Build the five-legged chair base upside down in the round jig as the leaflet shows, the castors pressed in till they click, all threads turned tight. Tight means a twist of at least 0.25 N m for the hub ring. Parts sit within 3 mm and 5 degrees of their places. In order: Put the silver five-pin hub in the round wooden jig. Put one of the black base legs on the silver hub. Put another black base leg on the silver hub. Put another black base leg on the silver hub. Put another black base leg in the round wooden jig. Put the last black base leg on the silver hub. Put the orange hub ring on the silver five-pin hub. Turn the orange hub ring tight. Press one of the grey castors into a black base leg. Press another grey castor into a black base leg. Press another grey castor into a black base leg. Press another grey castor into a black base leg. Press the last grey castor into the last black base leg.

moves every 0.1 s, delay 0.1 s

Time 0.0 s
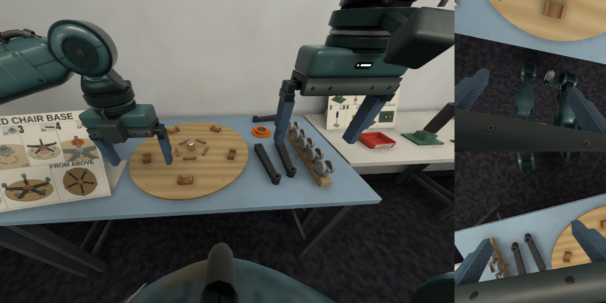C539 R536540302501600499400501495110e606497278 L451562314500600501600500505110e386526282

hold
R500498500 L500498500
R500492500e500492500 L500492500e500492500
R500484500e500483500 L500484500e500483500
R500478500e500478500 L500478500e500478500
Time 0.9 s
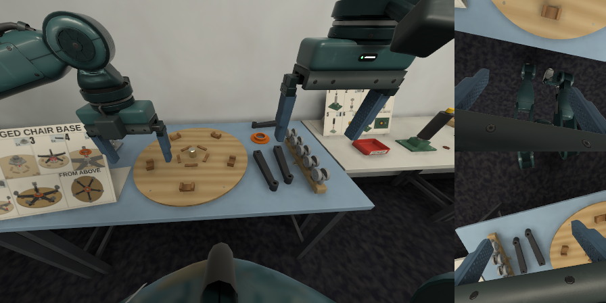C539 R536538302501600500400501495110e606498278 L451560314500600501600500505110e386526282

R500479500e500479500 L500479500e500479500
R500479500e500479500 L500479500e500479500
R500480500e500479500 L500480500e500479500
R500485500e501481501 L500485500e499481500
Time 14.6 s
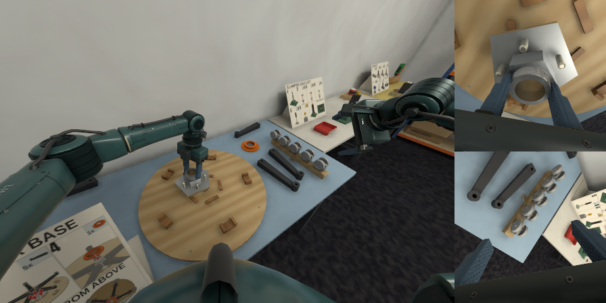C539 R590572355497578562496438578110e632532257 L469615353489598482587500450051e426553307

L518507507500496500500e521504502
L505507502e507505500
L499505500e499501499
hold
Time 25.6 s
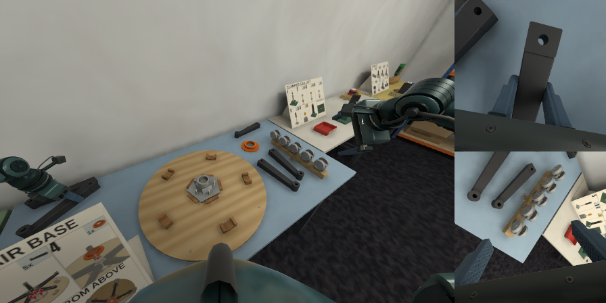C539 R590572355497579562496438578110e632532257 L356629333510597523592500460033e369551252

hold
B499501497
B495504487
B490508473
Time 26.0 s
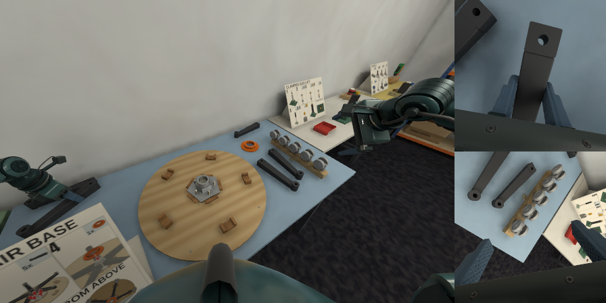C539 R590572355497579562496438579110e632532257 L356629333510597523592500460033e369551252

B484512459
B480516448
B477520439
B474522432
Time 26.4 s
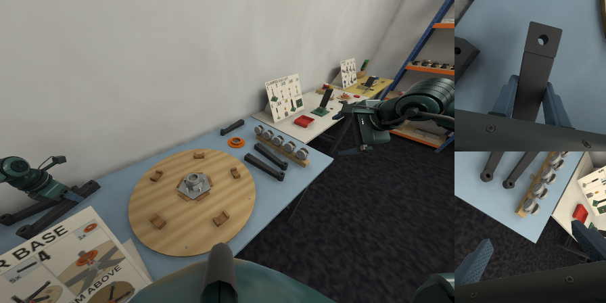C539 R590572355497579562497438578110e632532257 L356629333510597523592500460033e368551252

B473523427
B473523426
B474522429
B475521433
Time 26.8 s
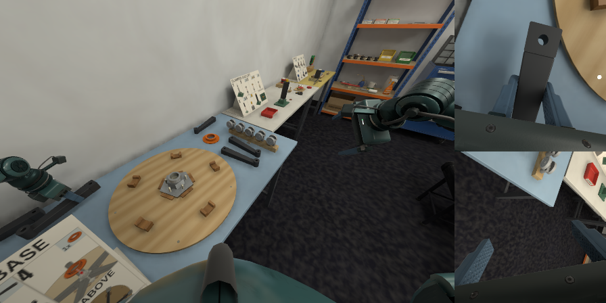C539 R591572355497578562497438578110e632532257 L356629333510597523592500460033e369551252

B478518441
B481515450
B485512461
B490508474
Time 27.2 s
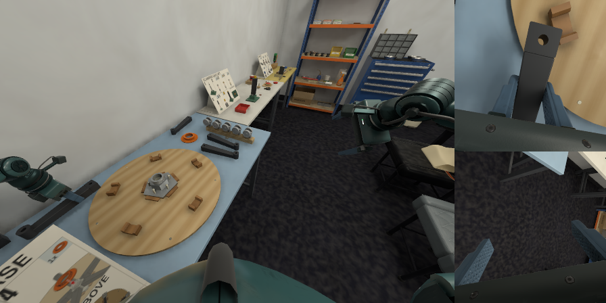C539 R590572355497578562496438578110e632532257 L356629333510597523592500460033e369551252

B496504488
hold
hold
hold
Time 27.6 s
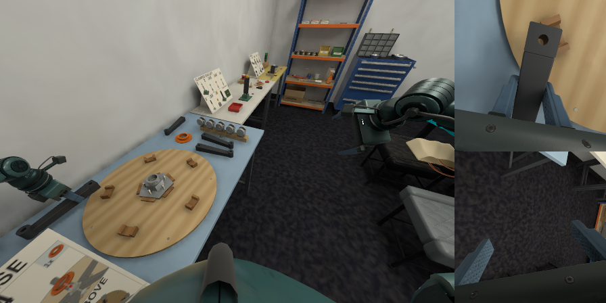C539 R590572355497578562496438578110e632532257 L356629333510597523592500460033e369551252

hold
hold
hold
L507498504500505500500
L515498508500511500500
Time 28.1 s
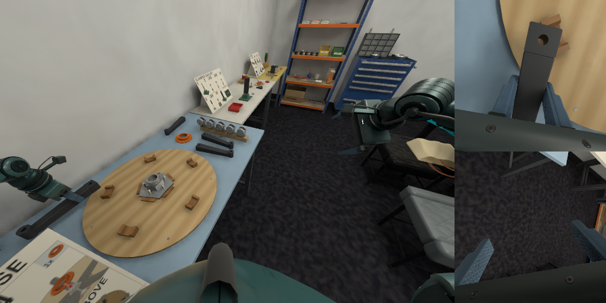C539 R591572355497579562496438578110e632532257 L356629333510597523591500460033e369551252

L521497510500515500500
L523497511500517500500
L523496512500517500500
L523496513500518500500
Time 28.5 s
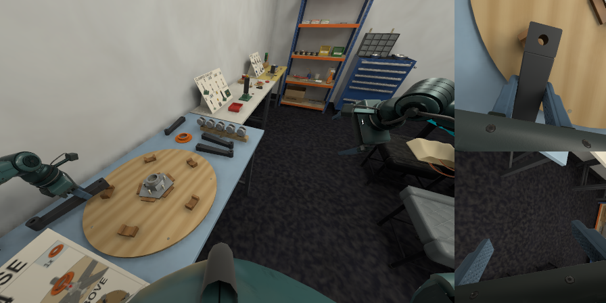C539 R591572355497579562496438578110e632532257 L365628338515597520580500440033e370552257

L523497512500518500500
L524497512500517500500
L524497512500517500500
L523497511499517501500
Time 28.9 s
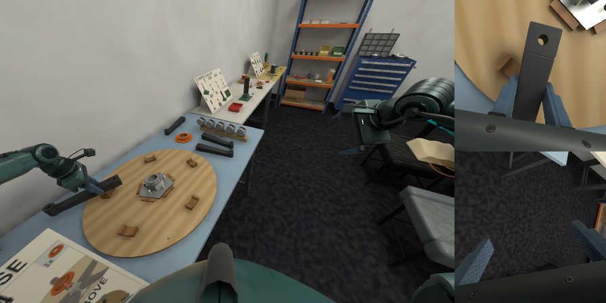C539 R591572355497579562496438578110e632532257 L374627343519597516563500423033e372554262

L523497512500518501500
L523496512500518500500
L523497511500517500500
L522499511500516500500e511500518
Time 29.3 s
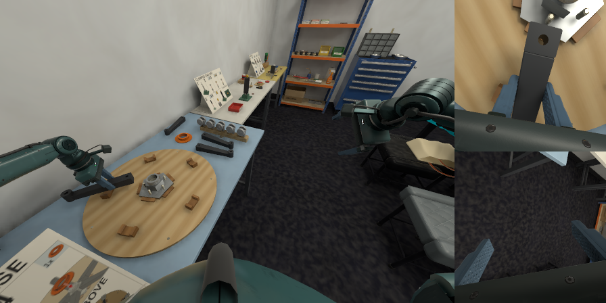C539 R590572355497579562496438578110e632532257 L384626348522597510540500408033e376555269

L518504509500513500500e510499516
L512507507500510500500e509503512
L506508503
L502507501500502500500
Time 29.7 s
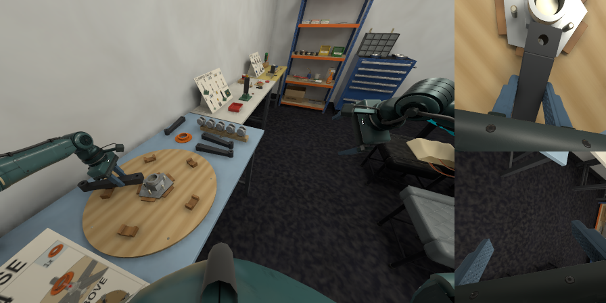C539 R590572355497579562497438578110e632532257 L392627352524597505520500402033e381556277

L500504500
hold
hold
L500500500
L501501501
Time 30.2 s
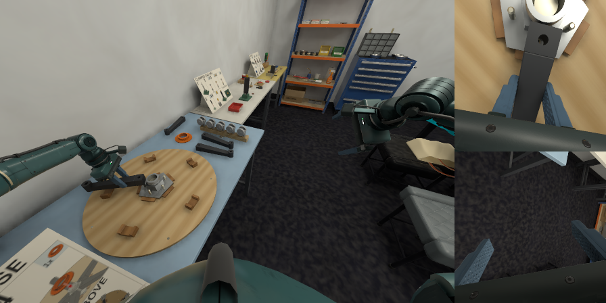C539 R591572355497578562496438578110e632532257 L392629352524597505519500402033e382557277

L502503502501499501500
L502504502
L501505500
L500505500
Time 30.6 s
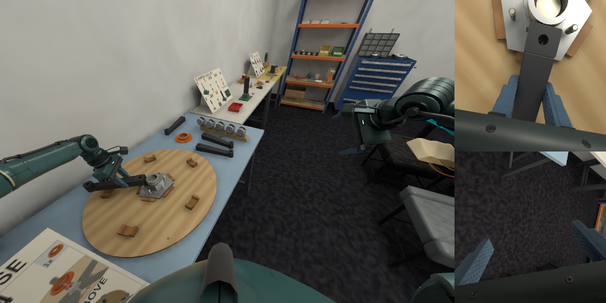C539 R590572355497579562496438578110e632532257 L393630353524597506520501402033e382557277

L500505500
L500505500
L500505500
L500505500
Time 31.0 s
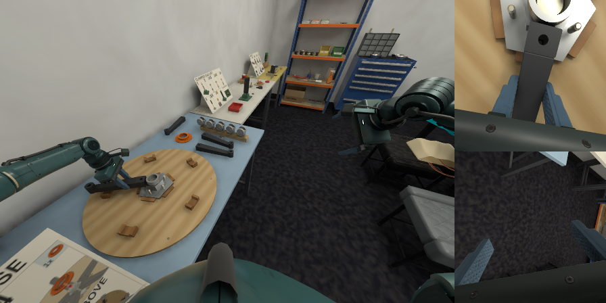C539 R590572355497579562496438578110e632532257 L393633353524597506520501402033e383559278

L500505500
L500505500
L500505500
L500505500
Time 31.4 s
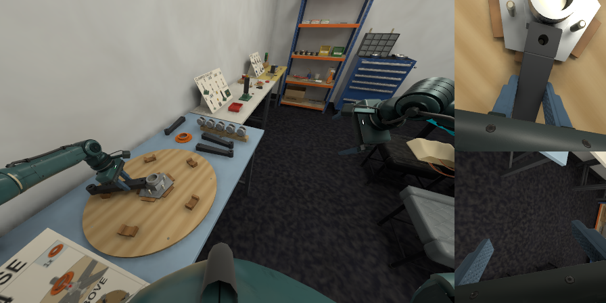C539 R591572355497579562496438578110e632532257 L393635353524597506520501402033e383560278

L500505500
L500505500
L500503500
hold
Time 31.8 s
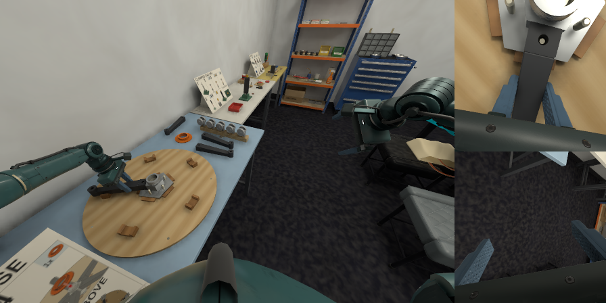C539 R590572355497578562496438578110e632532257 L393638353524597506520501402033e384561279

hold
L500500500
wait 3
L500500500500500500515
hold
hold
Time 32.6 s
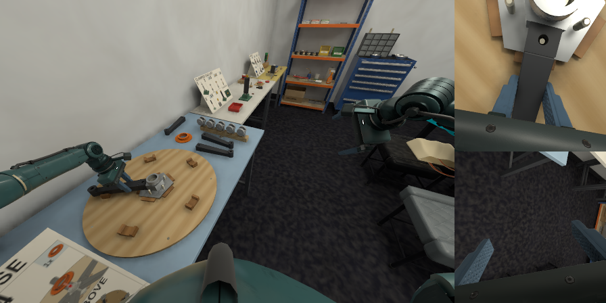C539 R590572355497579562497438578110e632532257 L393638353524597506520501402040e384561279

hold
hold
hold
L496486498500499501500
L491473494501498502510
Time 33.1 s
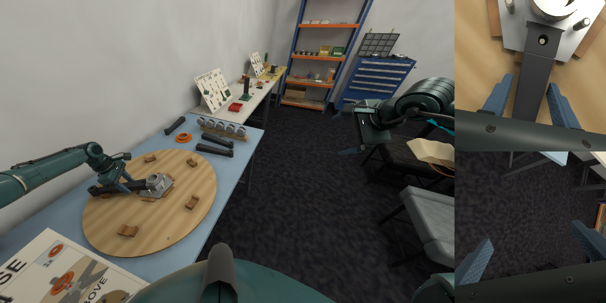C539 R590572355497578562496438578110e632532257 L393638353524597506520501402048e384561279

L479472484501494504500
L468479475501490506500
L460489471501488507500
L457497469500488508500
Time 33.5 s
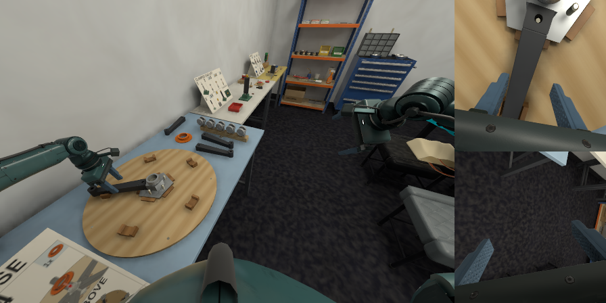C539 R590572355497578562496438578110e632532257 L382626345515598510530505405058e374553265

L457502468499488508500
L458503468499487508500
L457503467500487508500
L457503467499487508500
